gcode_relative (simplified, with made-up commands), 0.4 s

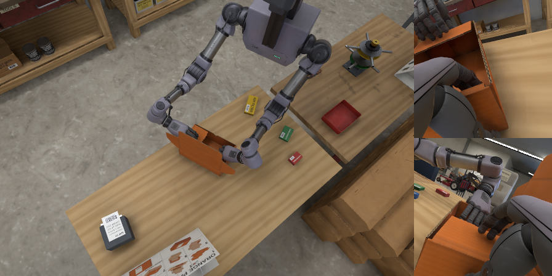R 553 -157 885, -18 51 -84, 11 86 50, 61, tips 15 9 124, 24 85 125, 5 85 125, -14 85 122, -36 85 109. L 507 61 819, -25 -13 -96, -14 99 -9, 46, tips 15 -16 124, 23 -77 125, 5 -77 125, -14 -78 122, -35 -78 109. Base. Camera 1096 181 2190, -40 -18 -90, -50 87 5

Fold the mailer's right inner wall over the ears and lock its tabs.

T1 G91 G1 X0.6 Y0.8 Z-4.2 A-1.5 B0.1 C1.0 S60.7
T1 M100 (middle) 0.0 -1.0 0.0
